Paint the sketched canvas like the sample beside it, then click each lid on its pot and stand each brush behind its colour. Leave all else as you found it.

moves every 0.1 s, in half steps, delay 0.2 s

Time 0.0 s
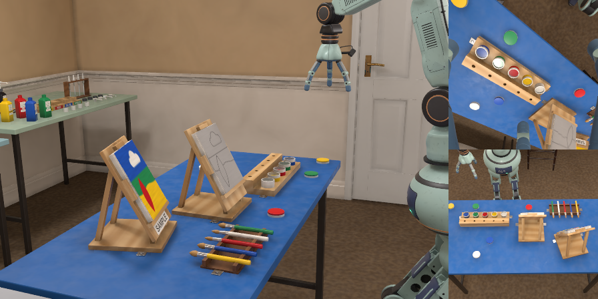C515 R590570718499600500476500403142t500418647i571541647m429541647e644484654

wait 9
R497500496500498500500t500501500i499500500m501500500
R483502472504490497500t500512500i490494500m510494500
R465504445507482493500
R451506423511476492500t500511499i491495499m509495499
R447508413513470492500t500507499i491495499m509495499
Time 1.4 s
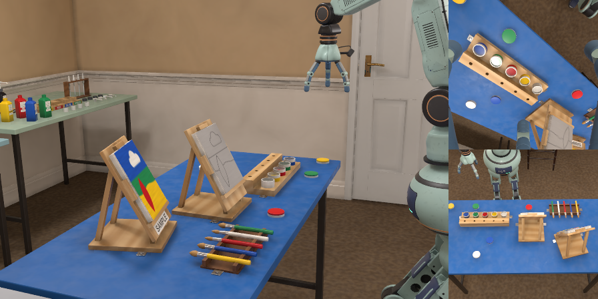C515 R588570714501600502481502402134t500425647i565538647m435538647e644484653

R447512409513468492500t500506500i490495500m510495500
R446516407513468494500t500505500i490494500m510494500
R447518409513468496500t500506500i489494500m511494500
R448522407513466496500t500507500i490494500m510494500
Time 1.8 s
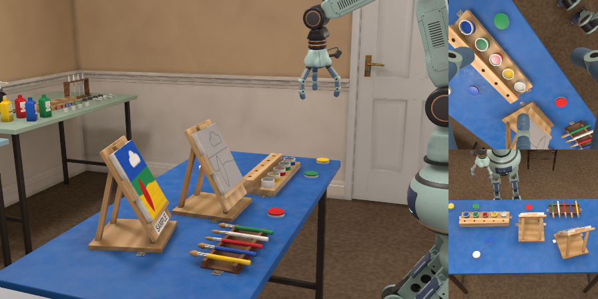C515 R577572696506599512503512401110t500435647i554531647m447531647e644483648

R449526409515466495500t500508500i490494500m510494500
R449528411516468497500t500508500i490494500m510494500
R451530409514468500500t500508500i490494500m510494500
R452532409514468500500t500509500i490494500m510494500
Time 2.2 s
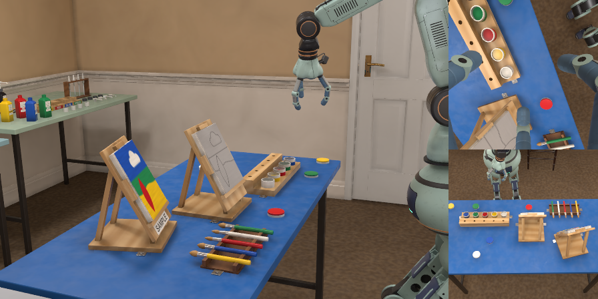C515 R564578674505596527530525408083t500445647i540523647m460523647e640484645

R453534408514468502500t500510500i490494500m510494500
R453534410515470504500t500512500i490494500m510494500
R453534410513472506500t500512500i489494500m511494500
R453534410511472508500t500512500i489494500m511494500
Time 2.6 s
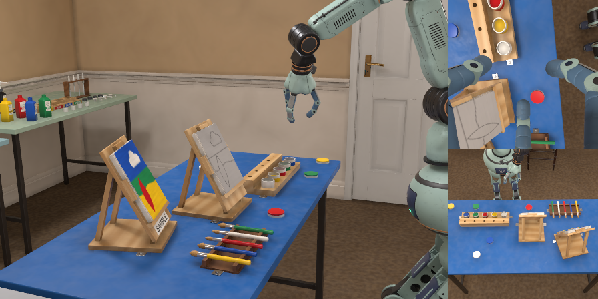C515 R554584657498593538548534419061t500455647i530517647m470517647e634486642

R453536410511472508500t500512500i495497500m505497500
R453534410510474509500t500512500i495497500m505497500
R453534410508476511500t500512500m503498500
R455534410508476513500t500503498i493496497m508496497
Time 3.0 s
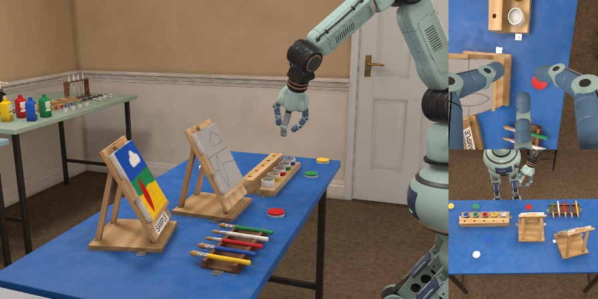C515 R544591638485588545562544435035t500470647i520512647m480512647e625490635

R455532410506476513500t500514493i479488488m521488488
R455532410504478513500t500505499i494497498m506497498
R455530410505480515500t500514495i486492492m514492492
R454528408503480516500t500519491i481489485m519489485
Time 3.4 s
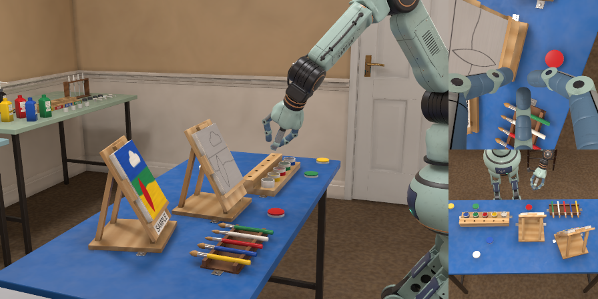C515 R532599616468583546568554450005t500484642i507504641m494504641e614498622

R454526408501480518500t500495503i510506505m490506505
R453526408499482518500
R453524408497482519500t500490505i512508506m488508506
R453520414497484519500i506504502
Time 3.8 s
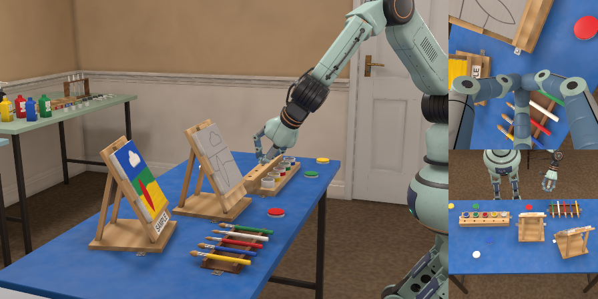C515 R523604598453578543567562460004t500488643i508504642m492503642e610503614

R462514427497486517500
R471510444496490513500m499501500
R483504470497494509500
hold
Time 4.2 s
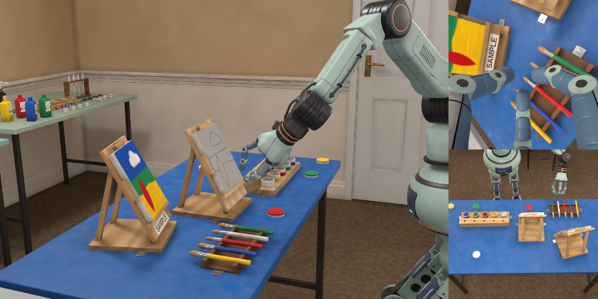C515 R513608581440572536563569466023t500480646i517510646m483510646e605512605

hold
hold
B500500501
B503501511
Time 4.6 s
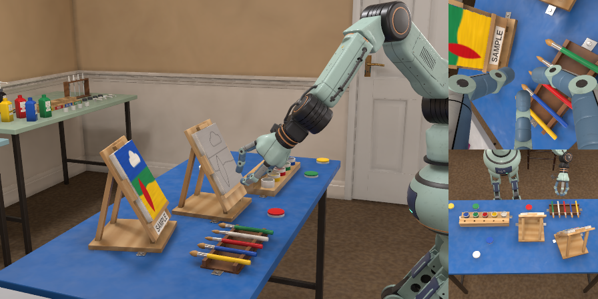C515 R512608578438571534562571466024t500480647i517510646m483510646e604513603

B508501528
B511502541
B511502543
B509502533
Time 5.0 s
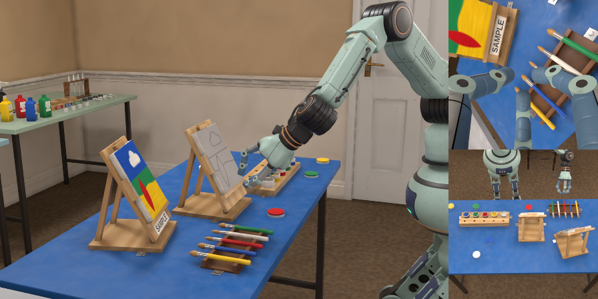C515 R514608571436571531564571469024t500480647i517510646m483510646e604513601

hold
hold
hold
hold
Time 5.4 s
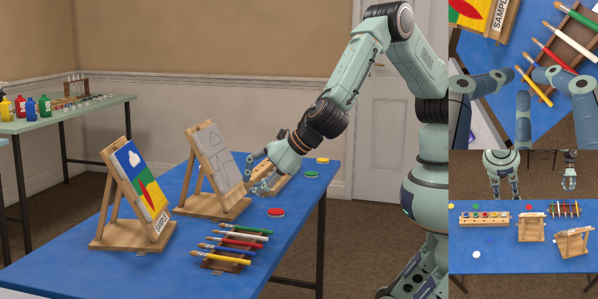C515 R516608560434571526566571474024t500480647i517510646m483510646e605513596

hold
hold
R500506500
R502520500e500520500
R502538500e502538502
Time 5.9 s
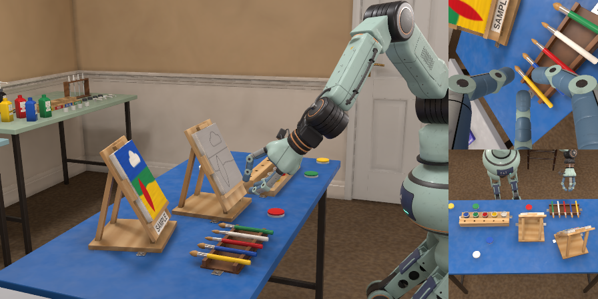C515 R516608560434571526566571474024t500480647i517510646m483510646e605513597

R504548500e500550502
R502544500500500500500e500548502
R498542500e500546502
R496542500e500544502
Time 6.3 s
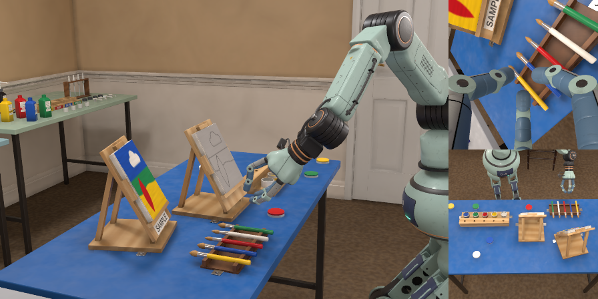C515 R517616560434571526566571474024t500480647i517510646m483510646e604520596

R498538500e500542502
R500538500e500540502
R498538500e500540502
R498528500e502536504
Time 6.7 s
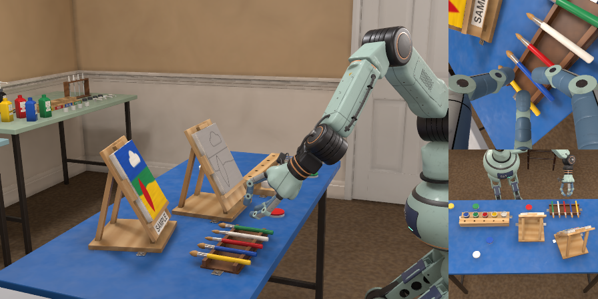C515 R516626560434571526566571474024t500480647i517510646m483510646e604532597

Re502520504
hold
hold
hold
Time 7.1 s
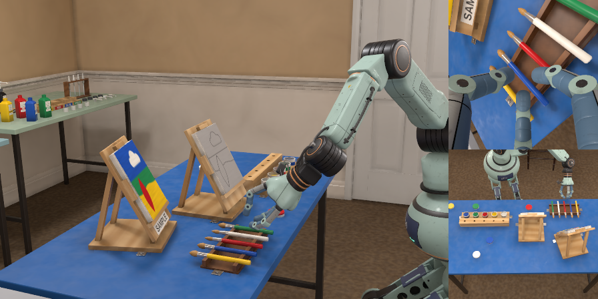C515 R516630560434571526566571474024t500480647i517510646m483510646e605537598

hold
R478522491
R455540482
R449546478
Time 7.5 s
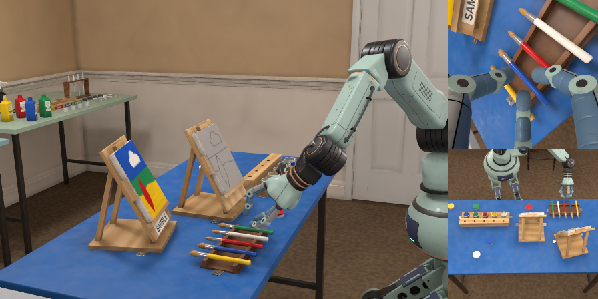C515 R516631560434571526566571474024t500480647i517510646m483510646e603539597

R457538481500500502500
R476520489
R492506496
hold
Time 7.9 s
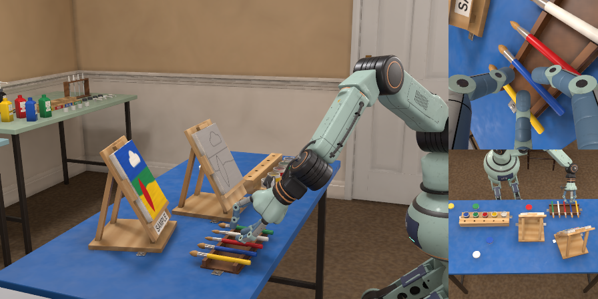C515 R507639556434571526566571474024t500480647i517510646m483510646e598548593

hold
R486516500
R474530499
R472534499
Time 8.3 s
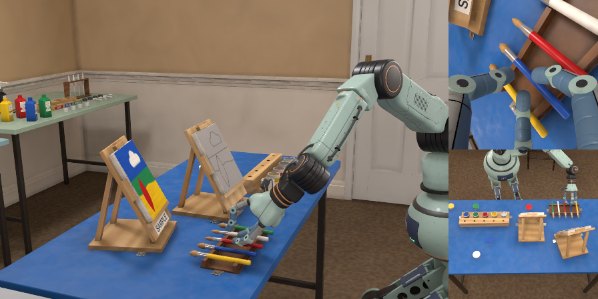C515 R506639556434570526565571474024t500480647i517510646m483510646e598549592

R478528501
R486526502
R492524502
R496516500
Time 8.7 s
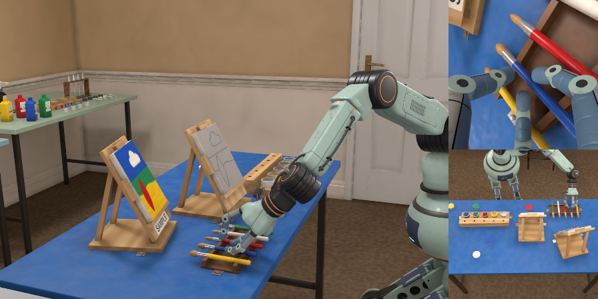C515 R500646556434570526566571474024t500480647i517510646m483510646e594556591

hold
Ri501500501
Rt500505500i497498501m503498501
hold
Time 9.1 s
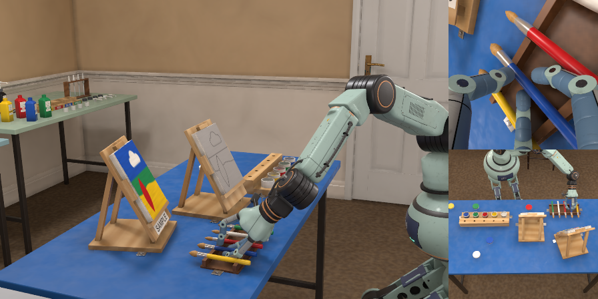C515 R499649556434570526565571474023t500480647i517509646m483510646e593558591

Rt500505500i496498500m504498500
Rt500501500i498499499m502499499
Rt500502499i496498498m504498498
hold
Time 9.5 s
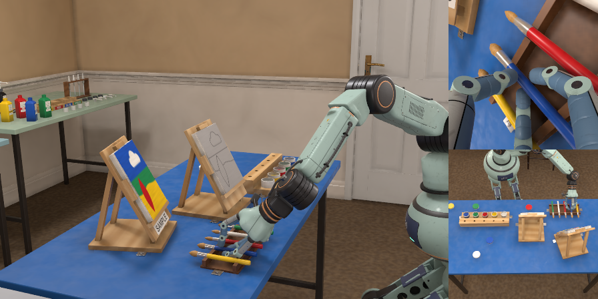C515 R499649556434570526565571474016t500484647i514508647m486508647e593558591

R500498500t500504498i496498498m504498498
R500486500t500503499
R500474500
R500468500
R500468500
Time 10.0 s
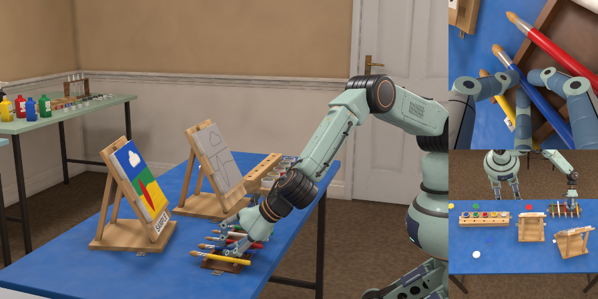C515 R499648556434570526565571474012t500487646i512507646m488507646e594558591

R500468500
R500470500
R500482500
hold
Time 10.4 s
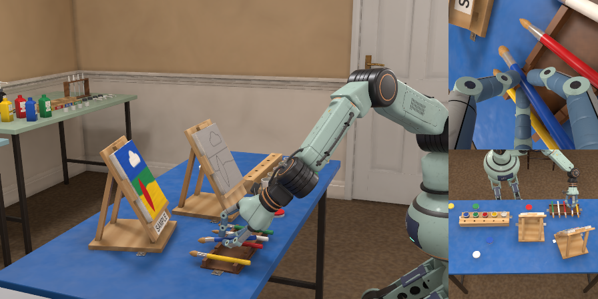C515 R499641556434570526565571474011t500487646i512507646m488507646e595554592

hold
hold
hold
hold
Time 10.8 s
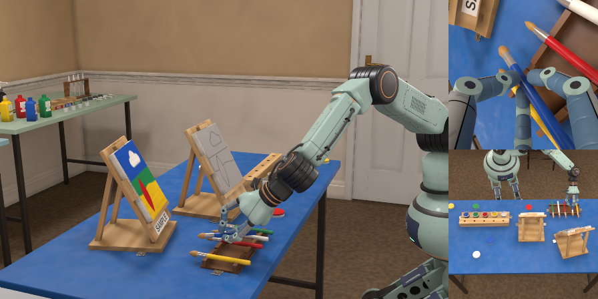C515 R499639556434570526565571474011t500487646i512507646m488507646e595553592

hold
R501486528500508494500t500504498i493497497m507497497
R502474560498516490500t500506497i490495495m510495495
R507466584498522486500
R515466594499524484500i490495495
R521468597497524482500i490496495
